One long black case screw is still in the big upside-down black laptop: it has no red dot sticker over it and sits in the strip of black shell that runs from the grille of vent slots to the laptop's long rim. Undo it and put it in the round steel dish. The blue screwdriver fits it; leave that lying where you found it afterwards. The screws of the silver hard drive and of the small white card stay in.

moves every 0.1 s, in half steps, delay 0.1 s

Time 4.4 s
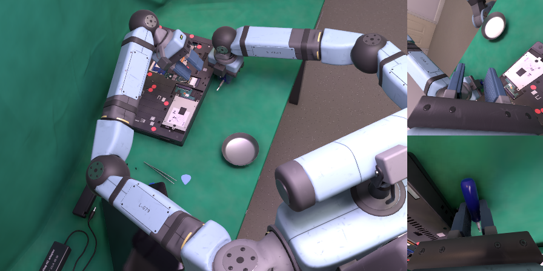C561 R505876507500600500587500450019e598809476 L485822476567567467427567487036e434809394

R500474500
R502462500502498500500
R504456499504492501500
R508464499508482503500
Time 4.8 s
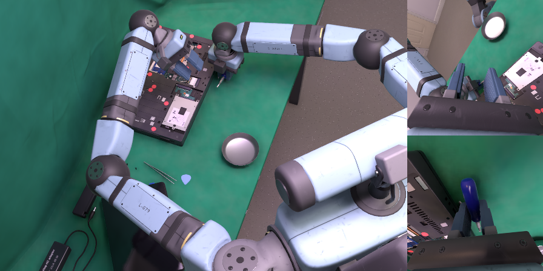C561 R505868507499600502588501453019e600805478 L485822476567567467427567487036e434809394

R512478496512474502500
R513484494515472504500
R515486494515470504500
R515488494515468504500 L500500500
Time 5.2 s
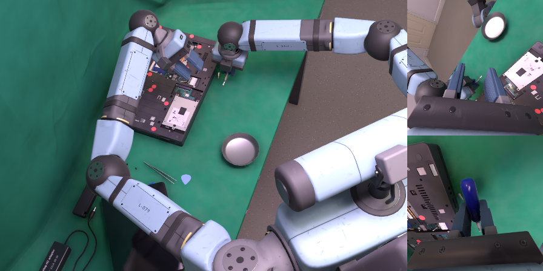C561 R508864506495599512596508473019e608801482 L485822476567567467427567487036e434809394

R514486496515468504500
R514484496515468506500
R513486494517468506500
R513486494517470504500
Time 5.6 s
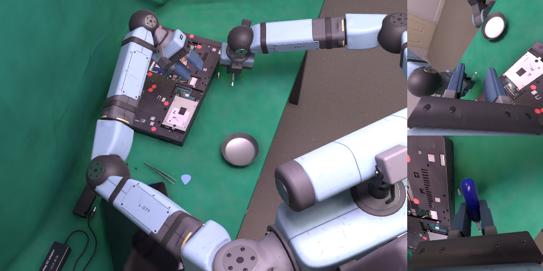C561 R511861505487597522599514499019e616798485 L485822476567567467427567487036e434810394

R513486494515470504500
R513486492515468504500
R515486494517468504500
R513486494517468504500
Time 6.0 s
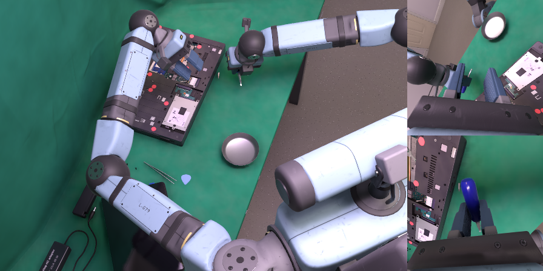C561 R515858504477593529596516525019e623795487 L485822476567567467427567487036e434810394

R513486492515468506500
R513486492515470506500 L502502502
R513484494515470504500 L509504507
R513484494517468504500 L525510523
